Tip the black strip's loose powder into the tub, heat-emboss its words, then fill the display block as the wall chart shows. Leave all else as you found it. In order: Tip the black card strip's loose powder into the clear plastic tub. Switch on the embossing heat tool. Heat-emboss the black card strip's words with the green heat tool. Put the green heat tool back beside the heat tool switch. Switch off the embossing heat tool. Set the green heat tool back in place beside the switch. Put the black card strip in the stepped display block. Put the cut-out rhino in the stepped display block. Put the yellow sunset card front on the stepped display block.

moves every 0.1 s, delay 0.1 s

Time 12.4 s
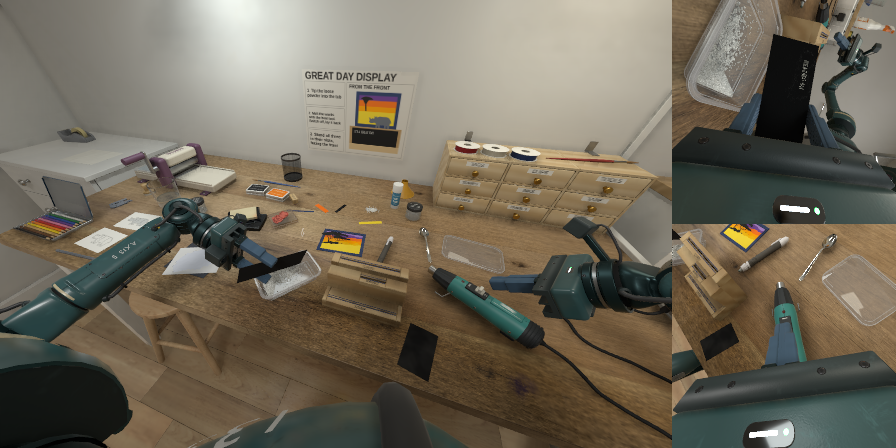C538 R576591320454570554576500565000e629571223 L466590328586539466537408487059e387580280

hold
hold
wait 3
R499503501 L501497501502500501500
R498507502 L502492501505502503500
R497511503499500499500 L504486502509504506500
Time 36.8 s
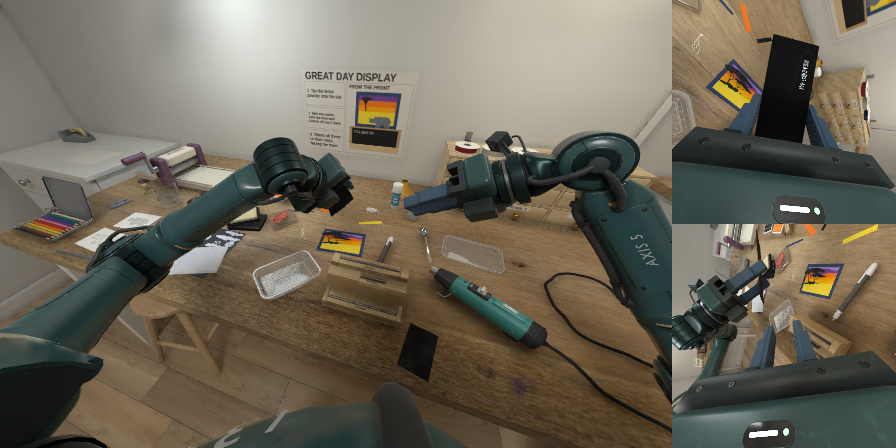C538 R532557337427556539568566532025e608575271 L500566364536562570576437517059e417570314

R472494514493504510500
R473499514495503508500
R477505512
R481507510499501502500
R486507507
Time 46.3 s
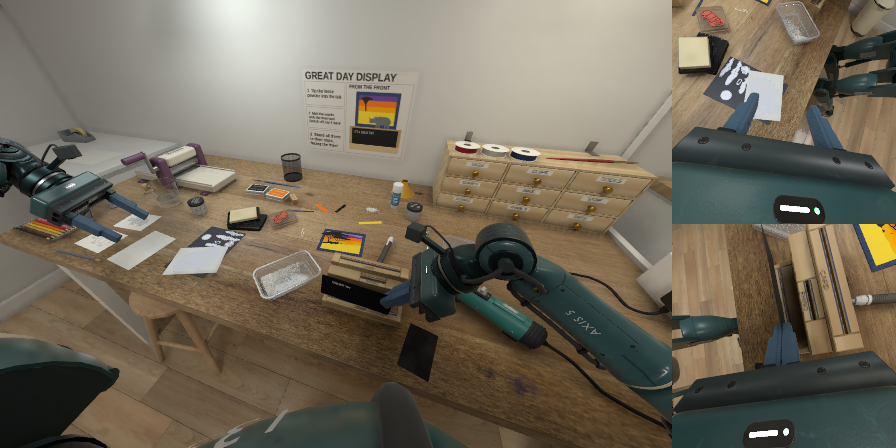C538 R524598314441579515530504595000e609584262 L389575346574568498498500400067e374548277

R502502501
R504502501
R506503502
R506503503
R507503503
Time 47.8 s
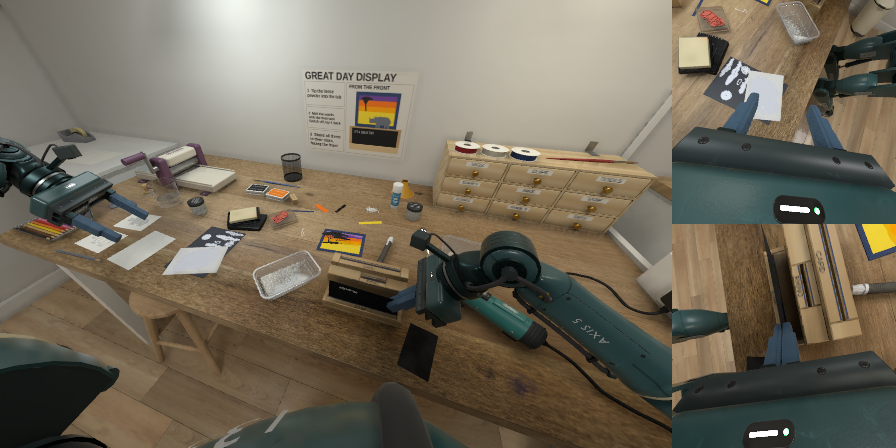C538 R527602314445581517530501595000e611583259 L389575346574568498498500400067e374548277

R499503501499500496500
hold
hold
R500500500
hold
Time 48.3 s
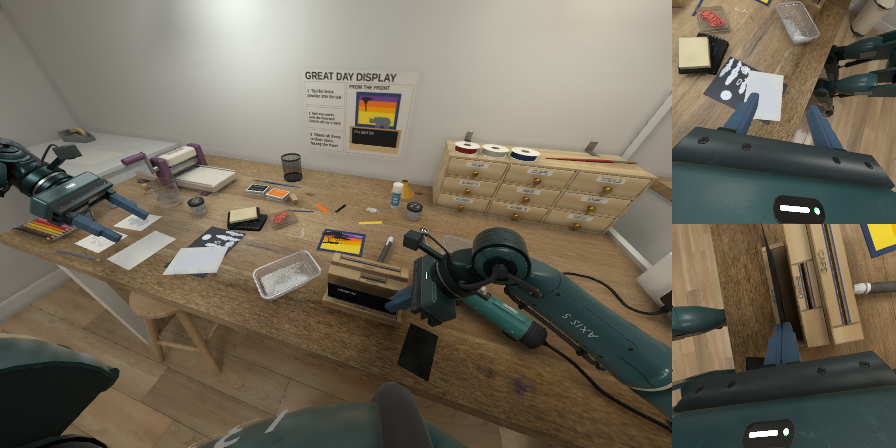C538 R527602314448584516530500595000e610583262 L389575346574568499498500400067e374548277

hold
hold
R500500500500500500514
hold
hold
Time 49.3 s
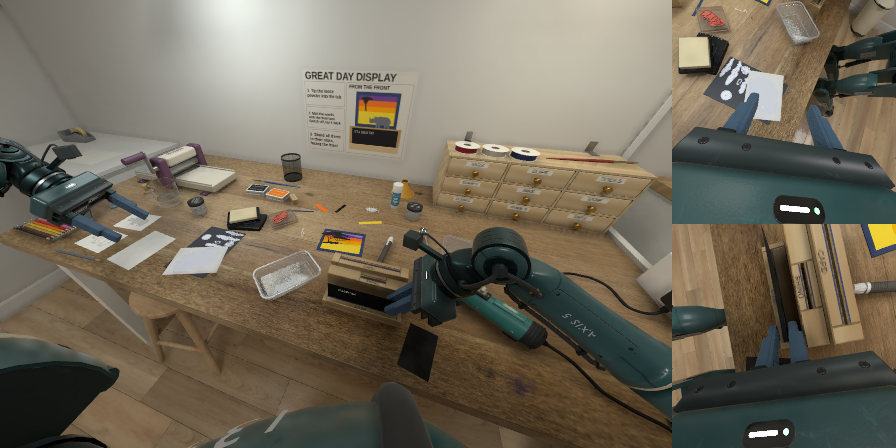C538 R527602314448584516530500595014e610583262 L389575346574568498498500400067e374548277

R509486497
R512478496500500500511
R513470496
R512464496
R510459497
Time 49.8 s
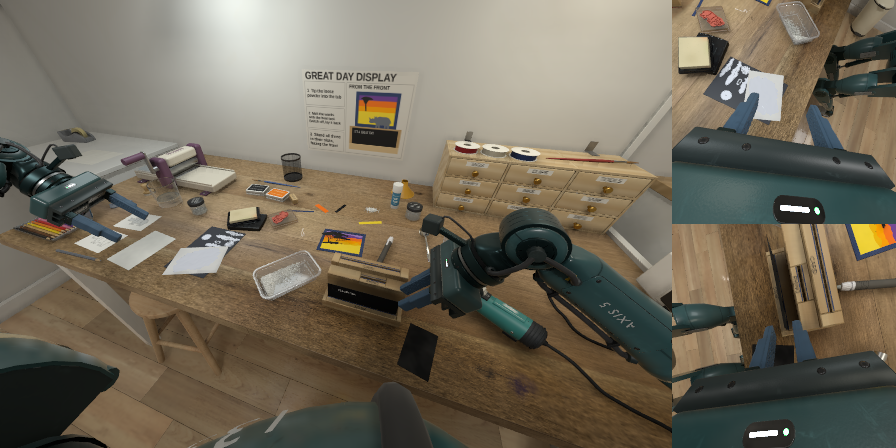C538 R532591312448584516530500595025e613578262 L389575346574568498498500400067e374548277

R508458497
R506466497
R504478498
R502490500
hold
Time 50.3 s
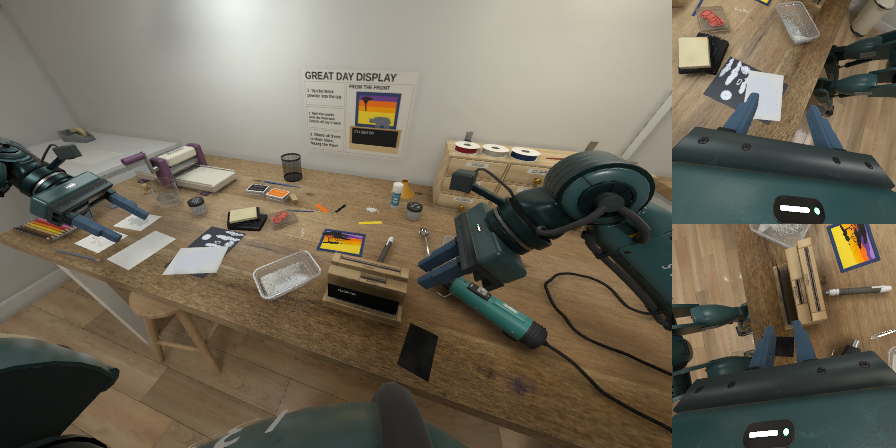C538 R536574311448584516530500595025e615569266 L389575346574568498498500400067e374548277

hold
R500500500
hold
B500501499
B499503499
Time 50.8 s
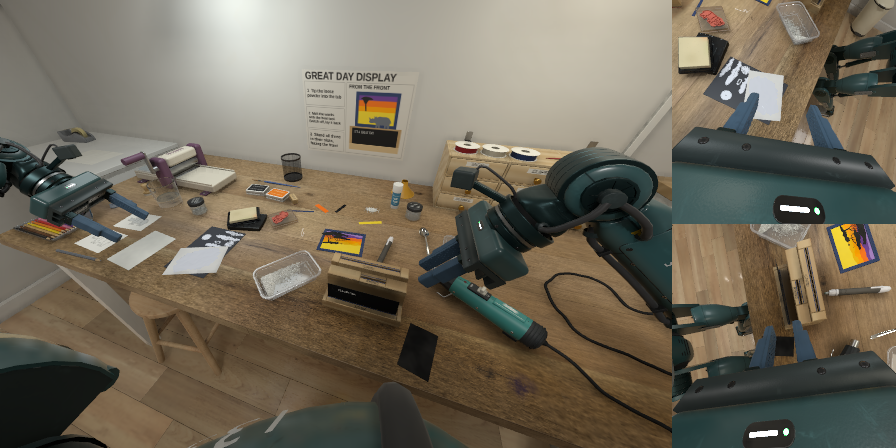C538 R536574311448584516530500595025e615569267 L389575346574568498498500400067e374548277

B499505498
B498508497
B497510495
B497512494
B497514493
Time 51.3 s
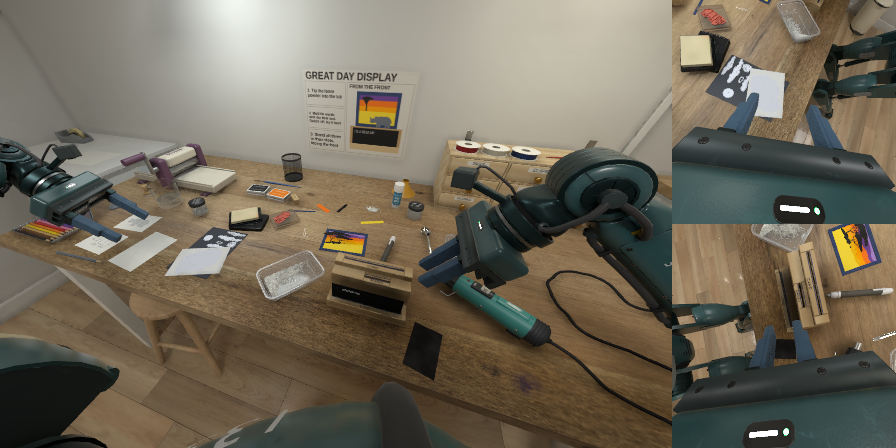C538 R536574311448584516530500595025e616569267 L389575346574568498498500400067e374548276

B496516493
B495518492
B495520491
B495522489
B495524489
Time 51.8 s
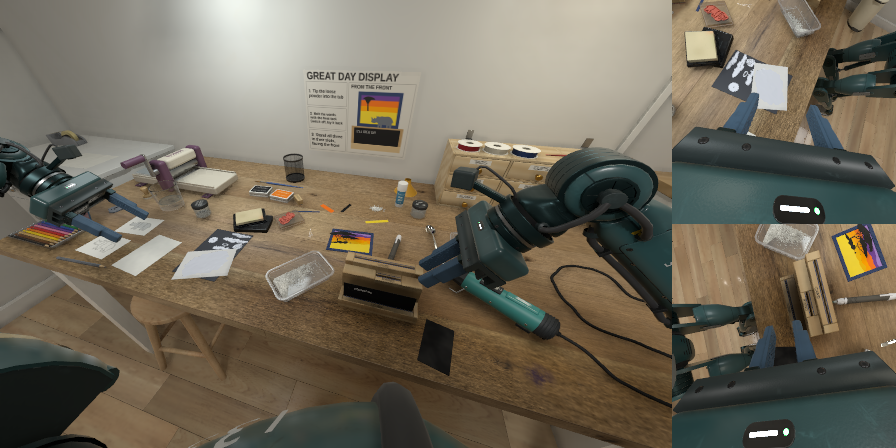C538 R536574311448584516530500595025e616569267 L389575346574568498498500400067e375548276

B494526488
B493528487
B493530486
B493531486
B492532486
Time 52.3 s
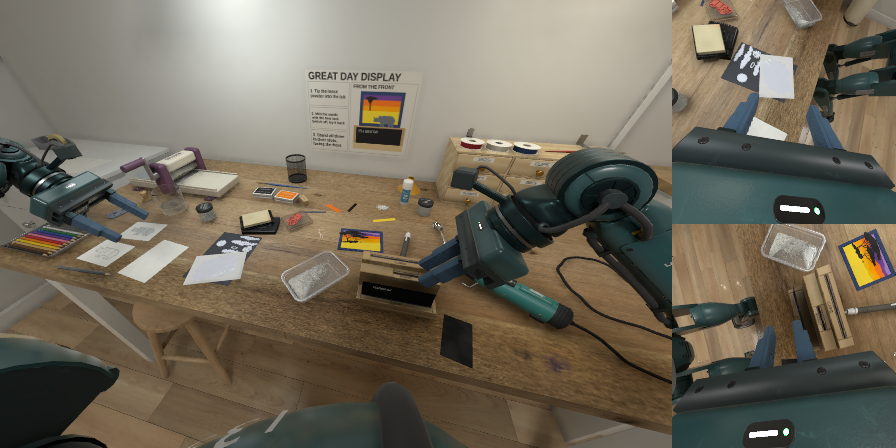C538 R536574311448584516530500595025e617569267 L389575346574568498498500400067e375548276

B492533485
B492534484
B492536483
B491538483
B491538483
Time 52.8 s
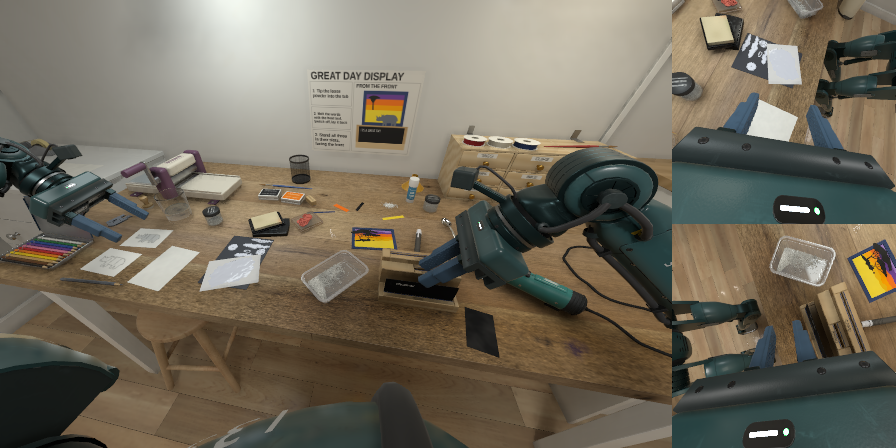C538 R536574311448584516530500595025e617569267 L389575346574568498498500400067e376548276

R500500500 B491539482
B491540481
B490541481
B490541481
B491541481
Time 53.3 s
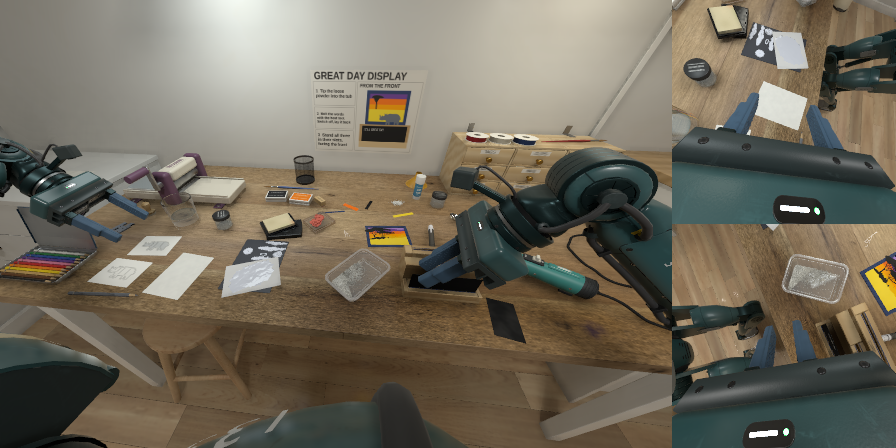C538 R536574311448584516530500595025e617569268 L389575346574568498498500400067e376548276

B491541481
B490542481
B490542481
B490541481
B491540481
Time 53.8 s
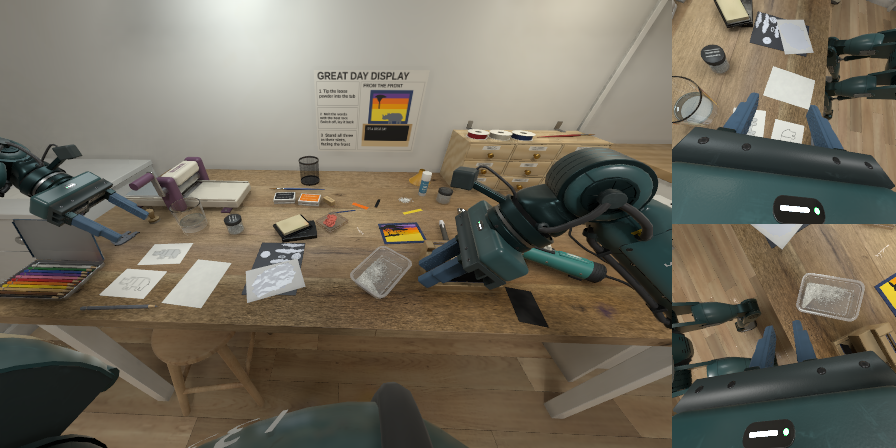C538 R536573311448584516530500595025e617569268 L389575346574568498498500400067e376548276

B491541481
B491541481
B491540482
B491539482
B491538482
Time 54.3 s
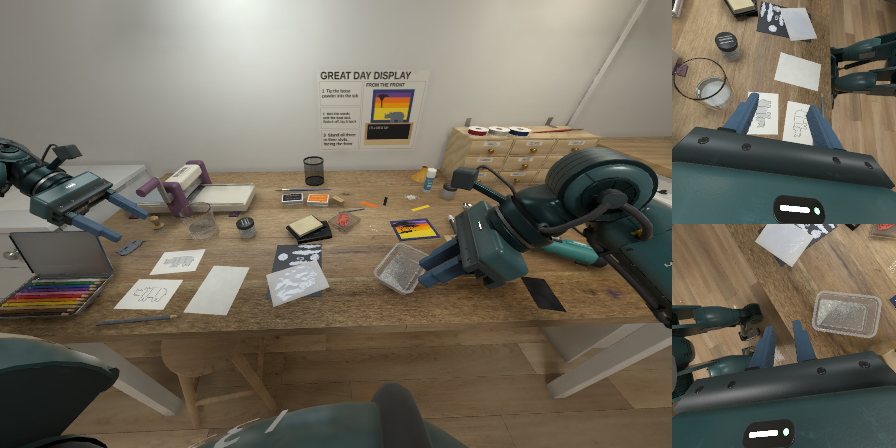C538 R536574311448584516530500595025e617569268 L389575346574568498498500400067e376548276

B491537483
B491536483
B491535484
B492534484
B493533485
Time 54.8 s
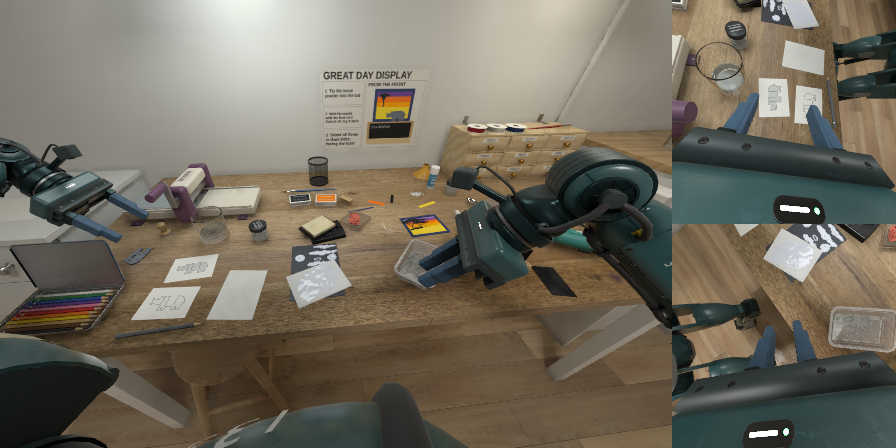C538 R536574311448584516530500595025e617569267 L389575346574568498498500400067e376548276

B493531486
B493529487
B493528487
B494526488
B494525488
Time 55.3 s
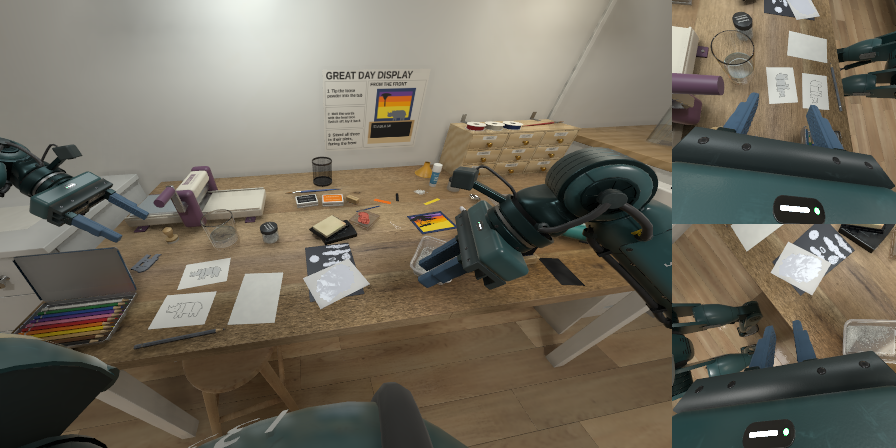C538 R536574311448584516530500595025e616569267 L389575346574568498498500400067e375548276

B495522490
B495520491
B495518491
B496517492
B496515493
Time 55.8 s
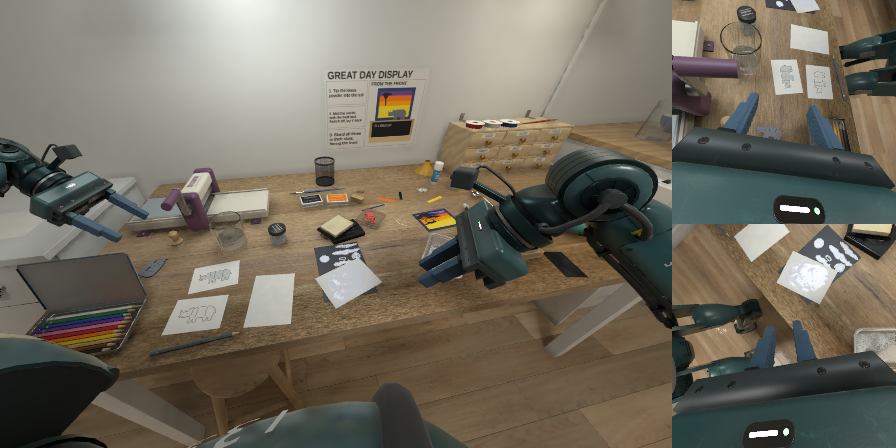C538 R536574311448584516530500595025e616569267 L389575346574568498498500400067e375548276

B497513495
B498510495
B498508496
B498506497
hold
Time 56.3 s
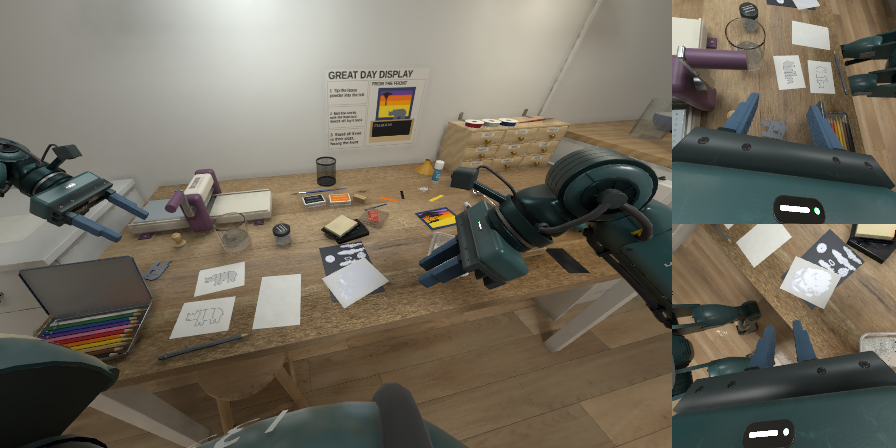C538 R536574311448584516530500595025e615569267 L389575346574568498498500400067e374547277

hold
hold
hold
hold
L499506500500500502500
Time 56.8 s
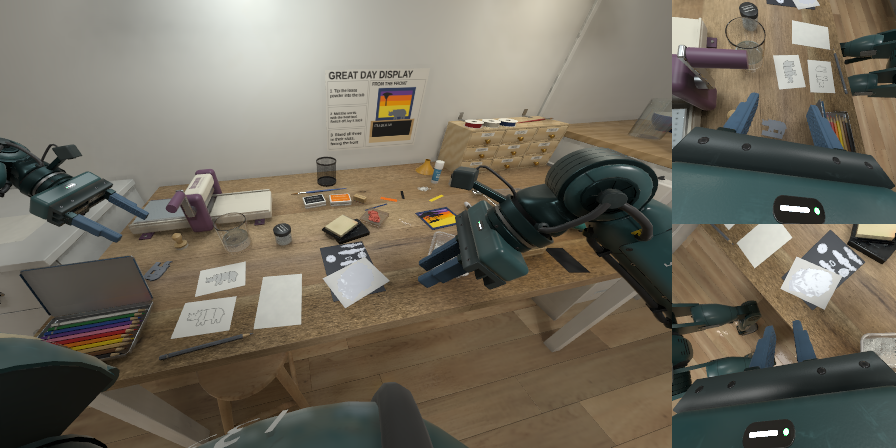C538 R536574311448584516530500595025e615569267 L389575346574568498498500400067e374548277

L497514500500501505500
L494526499501502508500
L492535499501503511500
L490540499501503513500
L491540499501503513500
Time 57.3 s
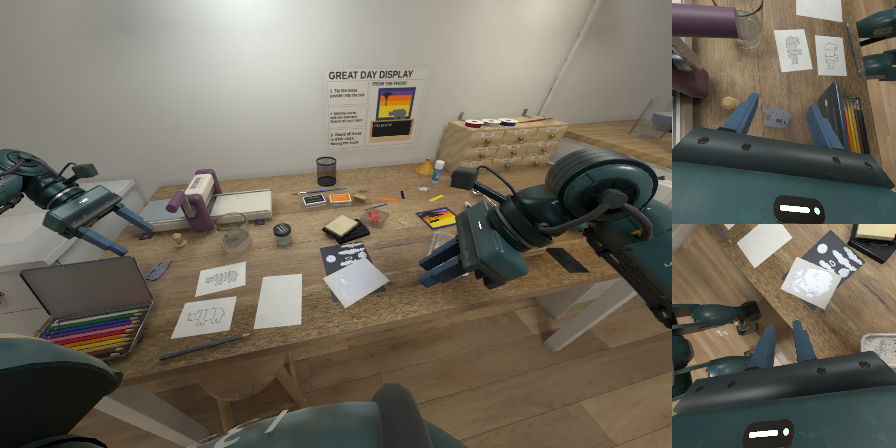C538 R536574311448584516530500595025e615569267 L387587345564577497495500400067e374548276

L492538499501502511500
L494533499501502508500
L497528500500501504500
L499523500500500502500
L500516500
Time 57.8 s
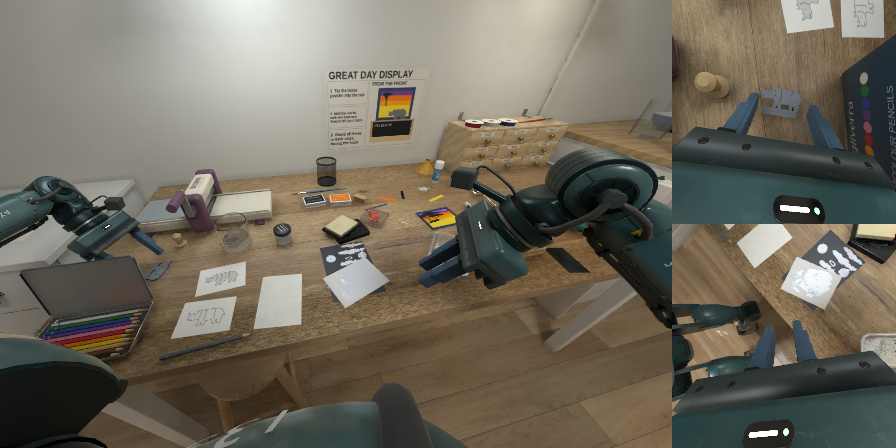C538 R536574311448584516530500595025e615569267 L384605345552586496491500400067e374550275

L500510500
L500505500
hold
hold
hold
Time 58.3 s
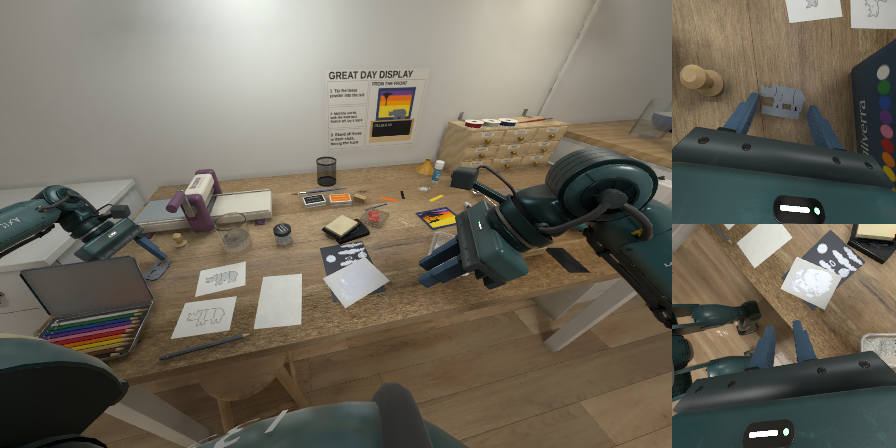C538 R536574311448584516530500595025e615569267 L384609345551586496492500400067e374552276

L499500501
L498502501
L499503501
L499504501500499500500
L500500500500500500500
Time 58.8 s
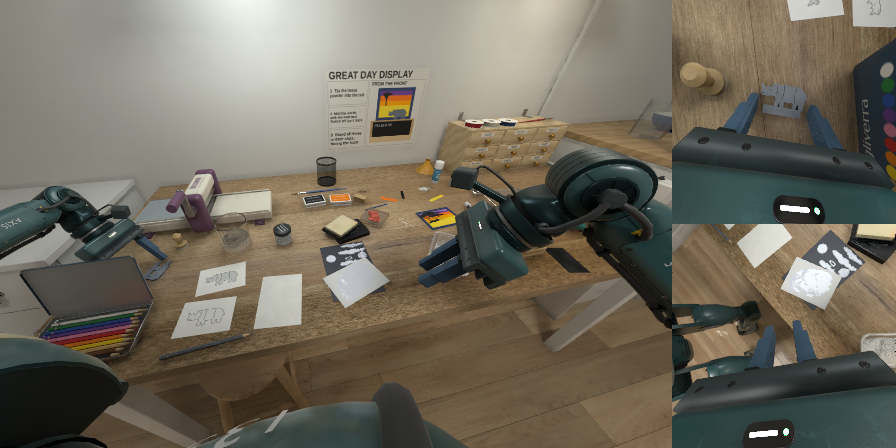C538 R536574311448584516530500595025e615569267 L383609346551586496492500400067e374552276

hold
hold
hold
hold
hold
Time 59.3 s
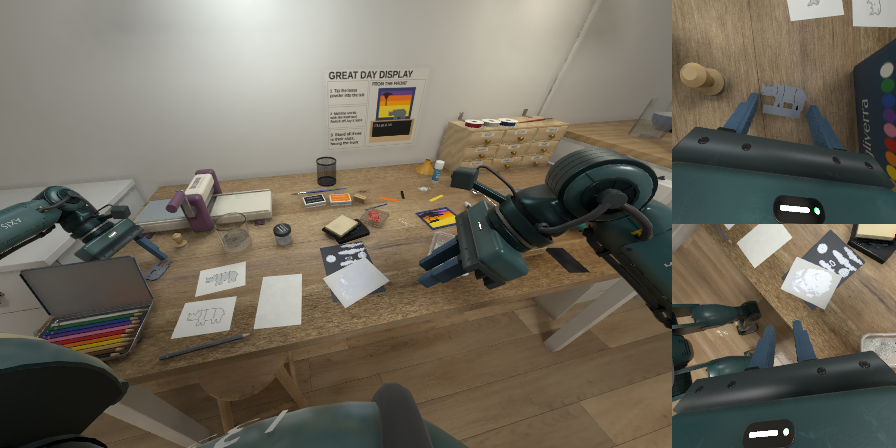C538 R536574311448584516530500595025e615569267 L383609346551586496492500400067e374552276

L499501500500499500500
L499502500500499500497
hold
L499502500499500500497
hold
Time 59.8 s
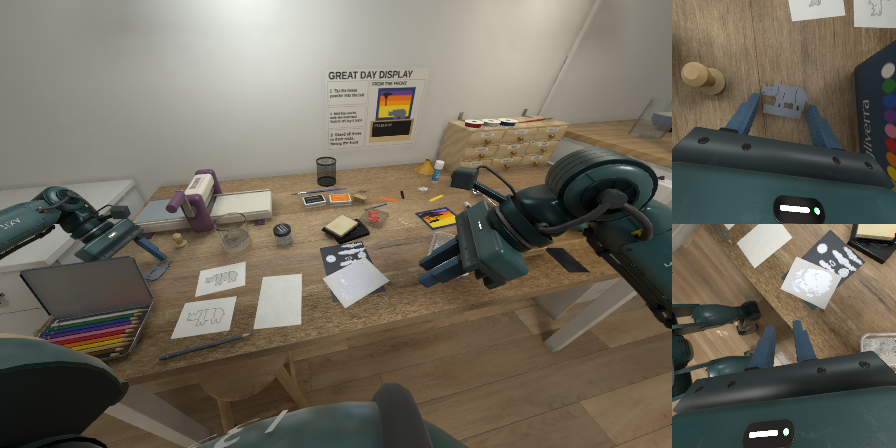C538 R536574311448584516530500595025e615569267 L383609346552586497492501400063e374552276

L500502499499500500497
hold
L500502499499500500497
hold
L500502498499500501497
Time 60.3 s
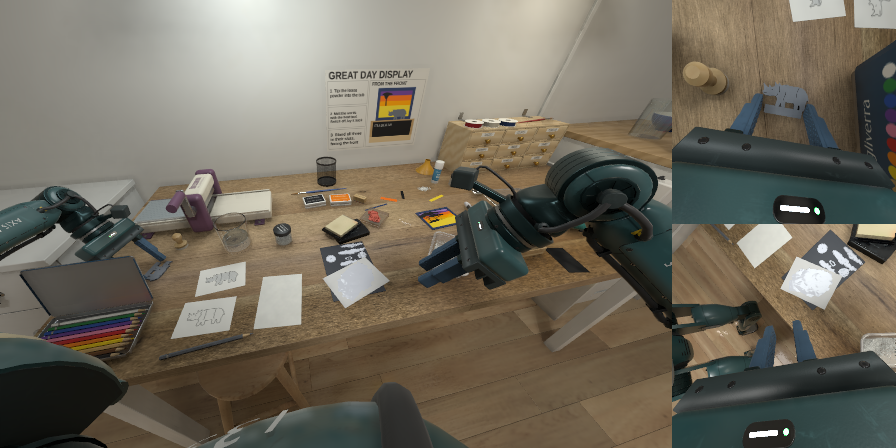C538 R536574311448584516530500595025e615569267 L383609346552585497492501400057e374552277

hold
L500502498499500500497
hold
L500502499499500500497
hold
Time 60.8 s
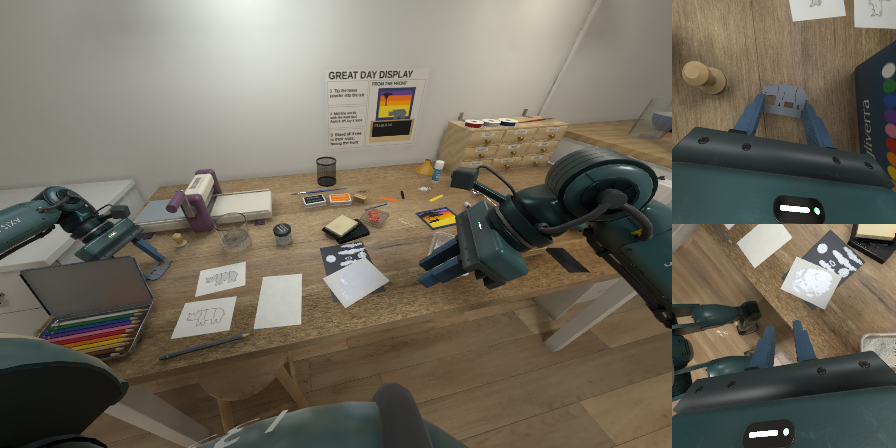C538 R536574311448584516530500595025e615569267 L383609346552585497493501400052e374552276

L500502499499500500497
hold
L500501499
L500499499
L500495499
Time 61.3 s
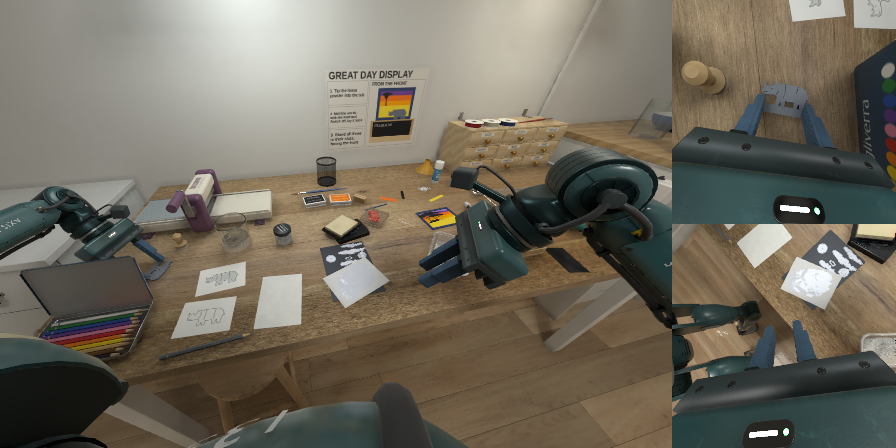C538 R536574311448584516530500595025e615569267 L383609346552585496493500400051e374552276

L500488500
L500483501
L500484501
L500488500
L500493500
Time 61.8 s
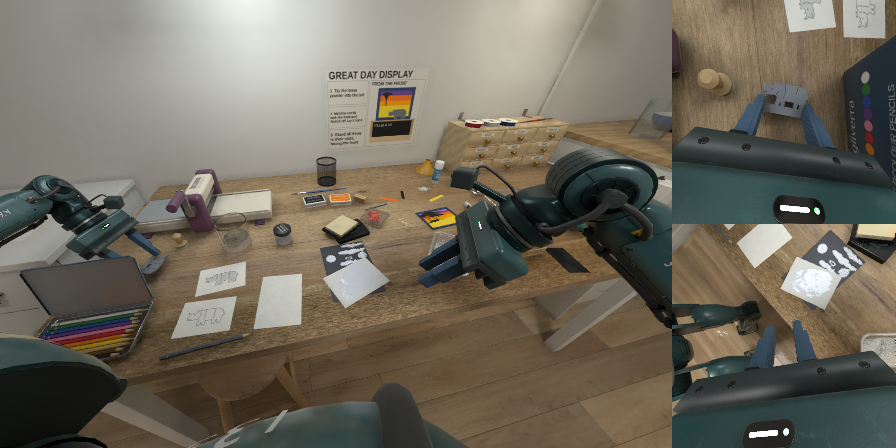C538 R536574311448584516530500595025e615569267 L383603346552585496493500400051e374551276

hold
L500500500
hold
L500499500
L500493500
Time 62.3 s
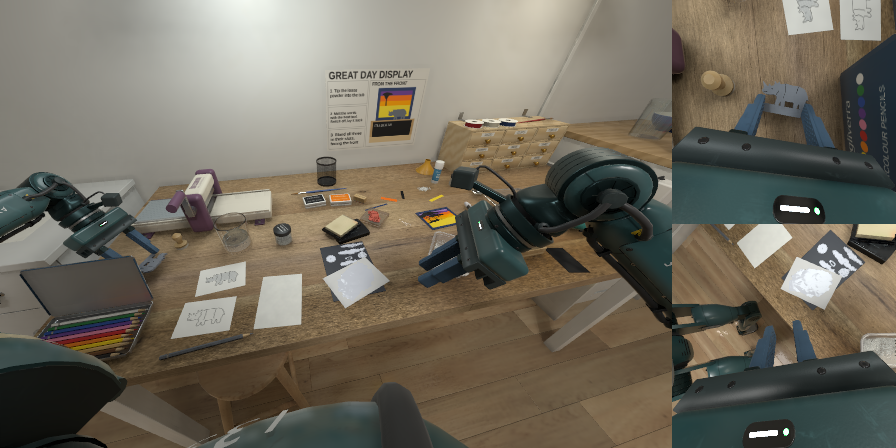C538 R536574311448584516530500595025e615569267 L383601346552585496493500400051e374550276

L501485501
L501471501
L501460501
L502451500
L503448500500500501500
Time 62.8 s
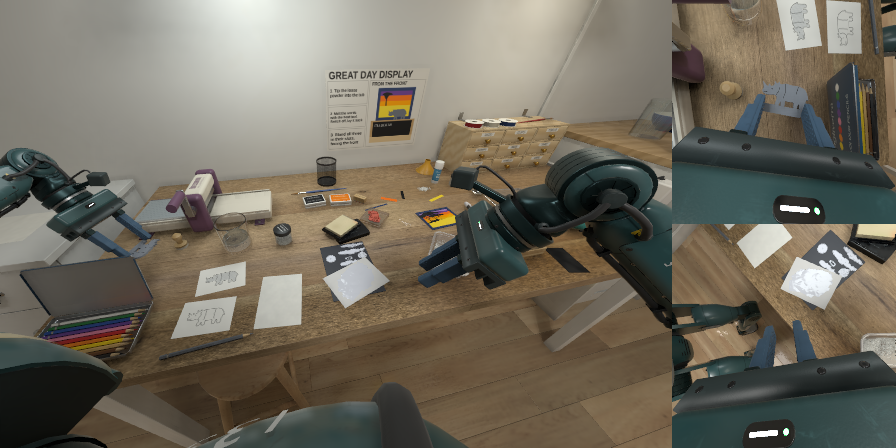C538 R536574311448584516530500595025e615569267 L383587346552585496493500400051e374548276

L509450501500499500500
L518456500500498498500
L530466499500497497500
L541473498500495496500
L549478497500494495500
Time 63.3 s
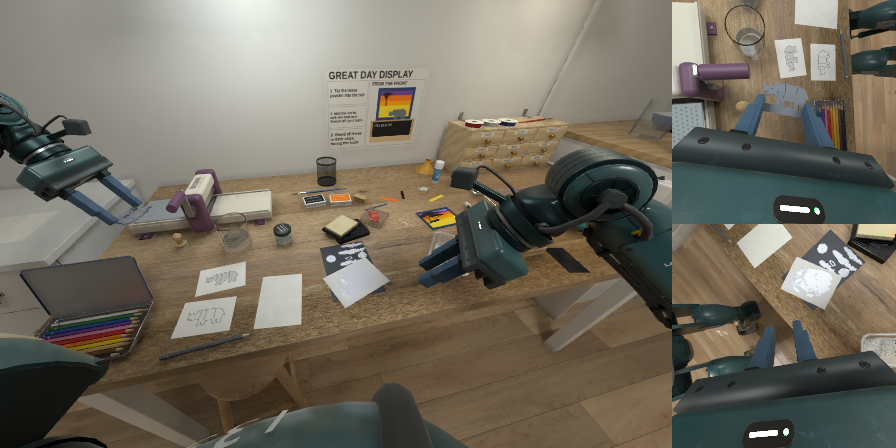C538 R536574311448584516530500595025e615569267 L393565345554584498496500400051e374546278

R500499501499501501500 L552481496500493494500
R499497505497502502500 L554485498501492493500
R498495510495504504500 L554488500501492493500
R497493517491508507500 L555492504500492493500
R497490523488510510500 L556496507500492492500
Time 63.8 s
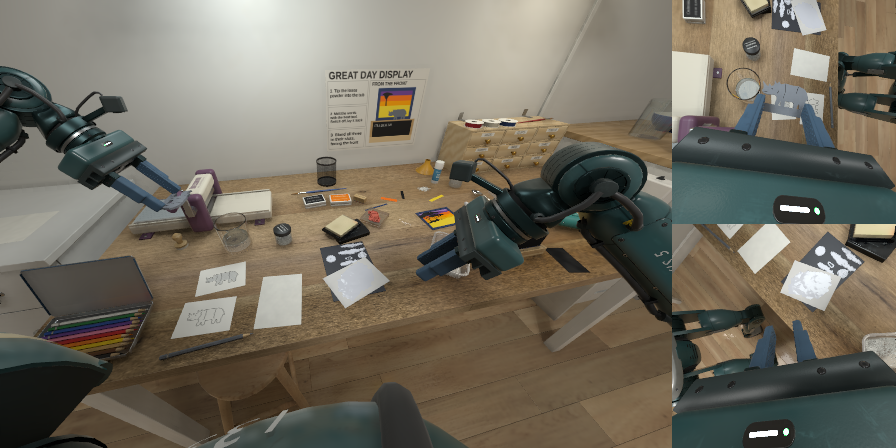C538 R535572314445582514535507594025e614569268 L421556345561579506510500400051e373544275

R497488526486512511500 L556501510500491492500
R497487527485512512500 L556503511501491492500
R496486528485513512500 L557504511501491492500
R496486528486513512500 L556503512501490492500e511510519
R496486528486513512500 L555503512501490492500e514513521
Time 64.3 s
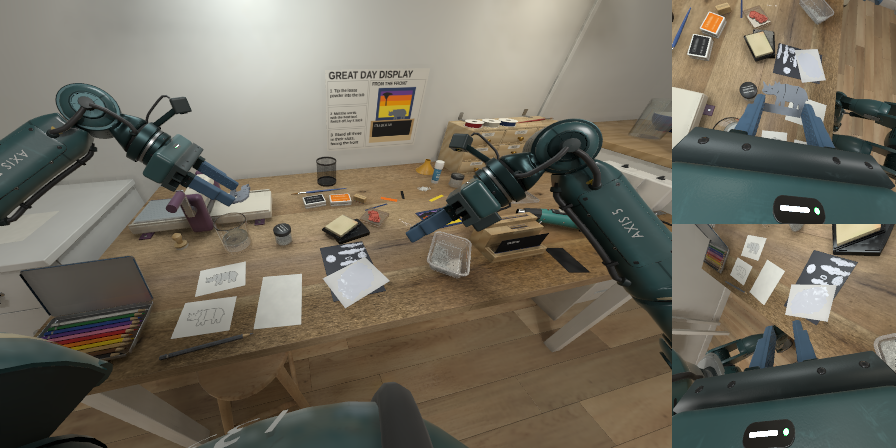C538 R533565329431572507549539578025e608568275 L451557350569570517526498403051e377550282

R496486529485512512500 L555503512501491493500e517514524
R496486530485513512500 L557504512500491492500
R496487529485513512500 L556503512500491492500
R497485529485513512500 L555503511501490492500
R497485530485513512500 L555503511501490493500
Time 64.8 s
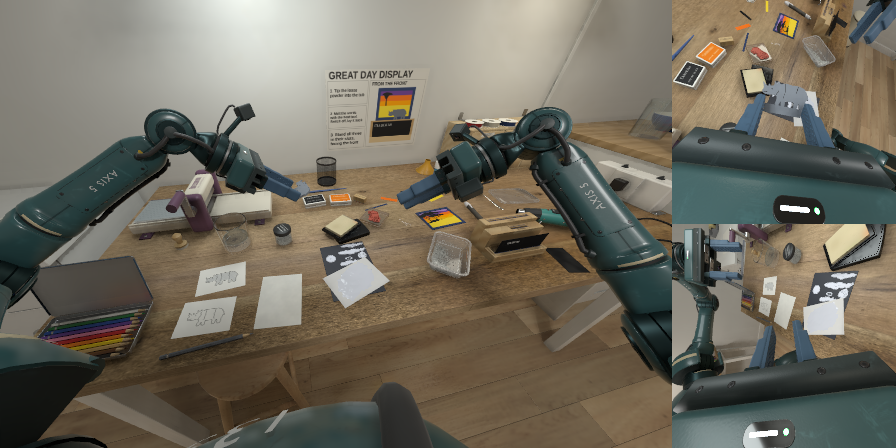C538 R531558344418557507553569550025e602566281 L480559357574561529541494409051e386557295

R496487529486512511500 L551503511501491493500
R495488528487512511500 L546503509501493494500
R490492525489510509500 L534502507501494495500
R486497520492508507500 L521501505500496497500
R481503513495505504500 L510501503
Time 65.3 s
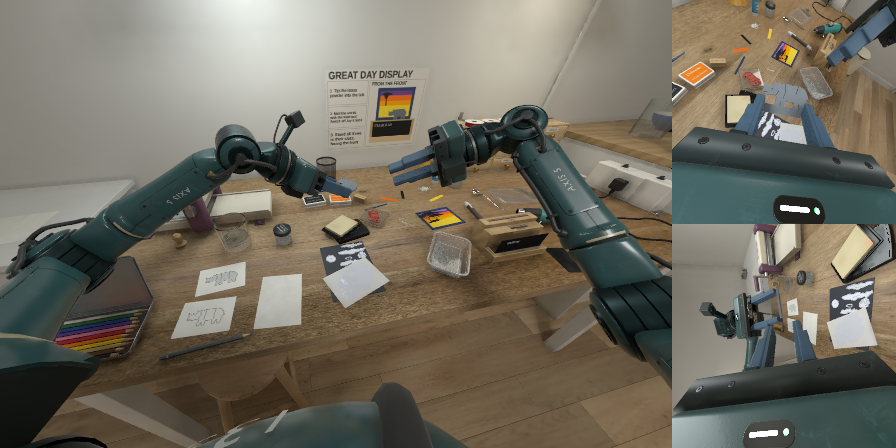C538 R528552359411543512545587521025e594563287 L502560362575553540553490416051e401563307

R480507507
R484507504
R488506502500500500500
R494503501
R498501500
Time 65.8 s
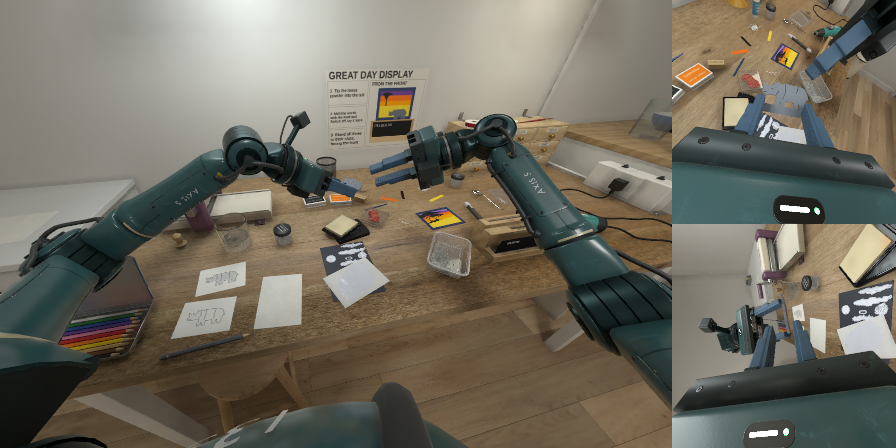C538 R520555362410542514543589517025e589564290 L504560362575553541553489416051e403563309

hold
hold
hold
B500498501
B501496502
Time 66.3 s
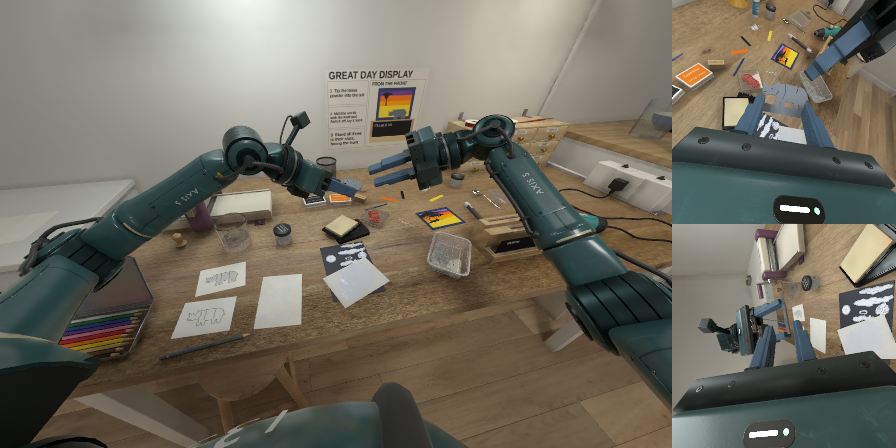C538 R520555362410542514544588517025e589564290 L504560362575553541553489416051e403563309

B502493503
B503491504
B503489505
B503487506
B504485507
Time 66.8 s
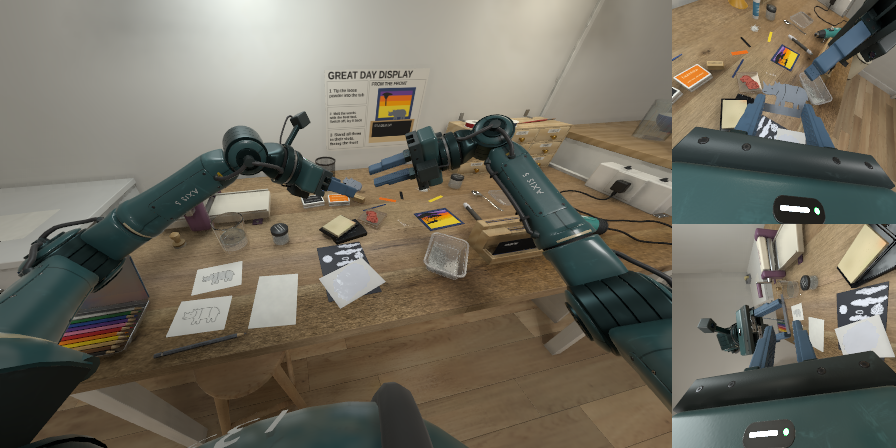C538 R520555362410542514544588517025e588564290 L504560362575553541553489416051e403563309

B504483508
B505481509
B506478510
B506476511
B506475511
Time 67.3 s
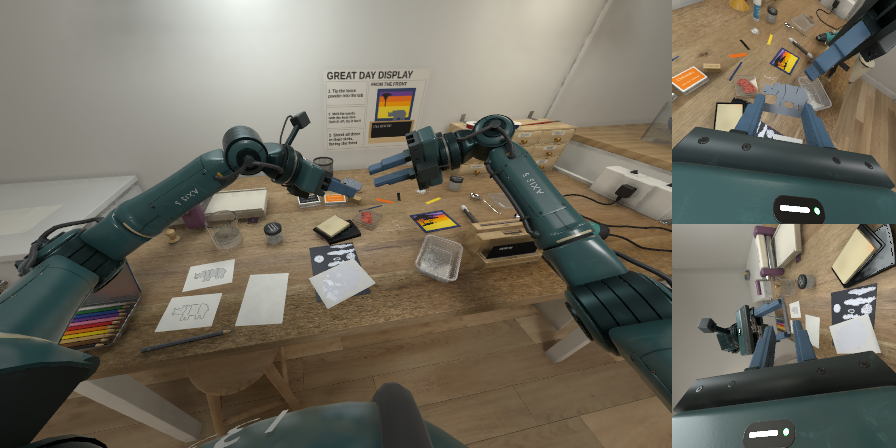C538 R520555362410542514544588517025e588564289 L504560362575553541553489416051e402563309

B507474512
B508472513
B508470514
B508469515
B509467515
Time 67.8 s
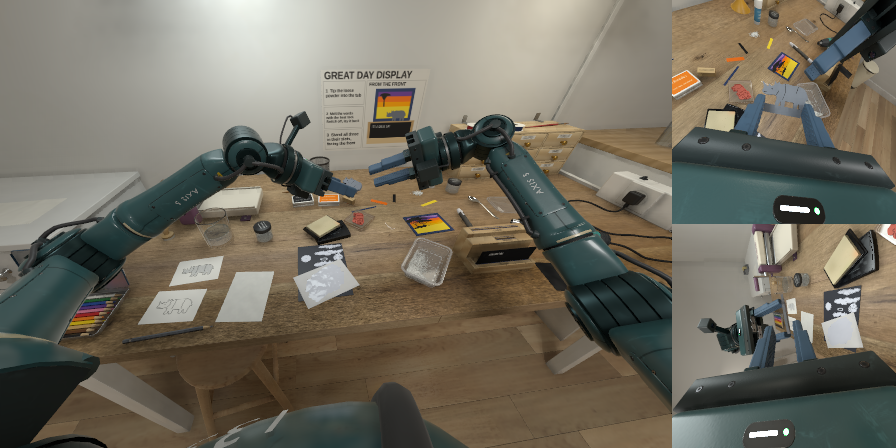C538 R520555362410542514544588517025e587564289 L504560362575553541553489416051e402563309

B509466516
B509465516
B510464517
B510463517
B510461518
